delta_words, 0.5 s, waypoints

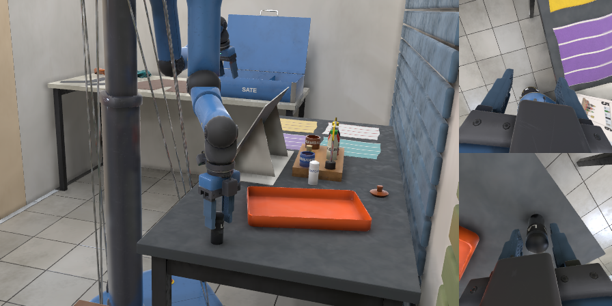R -8 506 1095, 0 100 1, -73 1 -69, 46. L 6 293 2153, 23 94 26, 75 0 -66, 68. Base. Camera 568, 1 29 96, 100 -4 0

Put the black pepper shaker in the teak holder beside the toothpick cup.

R right 0 ccw 1 close 15 L right 0 B500499500
